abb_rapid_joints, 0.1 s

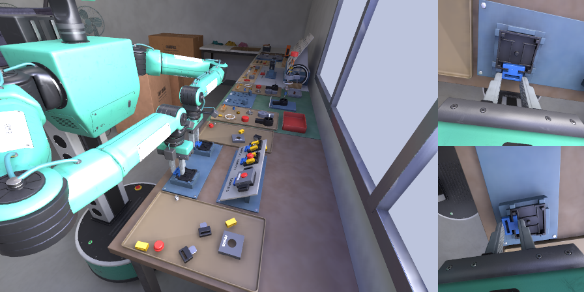R joints 82 35 -93 124 -100 88 -1, 437 -94 49, 0 0 -100, 100 0 0, 25. L joints 79 36 -90 127 78 -90 91, 419 97 46, 1 0 -100, 0 -100 0, 33. Torso joints 564. Base. Camera 720 -558 521, -23 79 -57, 96 29 3
T_ROB_R: MoveAbsJ [82.2,35.0,-92.6,123.6,-99.6,87.7,-1.3], vmax, fine, tool0;
T_ROB_R: g_MoveTo 25.3;
T_ROB_L: MoveAbsJ [78.9,35.7,-90.3,126.7,77.9,-90.0,91.2], vmax, fine, tool0;
T_ROB_L: g_MoveTo 33.1;
Set_torso [564.1];
Set_base [0.0,0.0,0.0];

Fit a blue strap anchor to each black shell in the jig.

T_ROB_R: MoveAbsJ [82.2,35.1,-92.7,123.5,-99.6,87.6,-1.4], vmax, fine, tool0;
T_ROB_R: g_MoveTo 40.7;
T_ROB_L: MoveAbsJ [78.9,35.7,-90.3,126.6,77.9,-90.0,91.2], vmax, fine, tool0;
T_ROB_L: g_MoveTo 43.1;
